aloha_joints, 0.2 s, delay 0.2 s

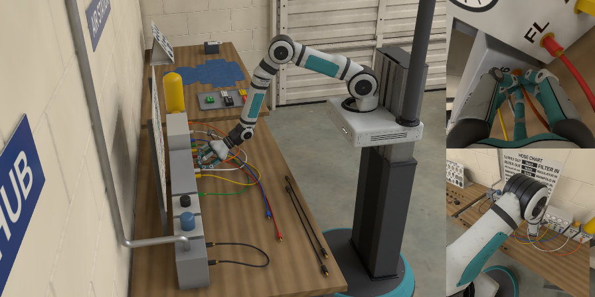R joints 15 60 102 150 44 31, 744 -89 63, 86 14 -50, -52 27 -81, 6, tips 0 -11 140, 11 -4 143, 9 8 142, -8 7 142, -11 -4 143. Torso joints 774. Base. Camera 805 1659 1118, -9 -87 -49, -99 13 -5
[0.257, 1.054, 1.780, 2.617, 0.772, 0.532, 0.04, 0.000, -0.011, 0.140, 0.011, -0.004, 0.143, 0.009, 0.008, 0.142, -0.008, 0.007, 0.142, -0.011, -0.004, 0.143, 0.774, 0.000, 0.000, 0.000]

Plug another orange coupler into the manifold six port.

[0.265, 1.030, 1.831, 2.630, 0.811, 0.508, 0.28, 0.000, -0.032, 0.147, 0.030, -0.009, 0.147, 0.019, 0.026, 0.147, -0.018, 0.026, 0.147, -0.030, -0.010, 0.147, 0.774, 0.001, 0.000, 0.000]
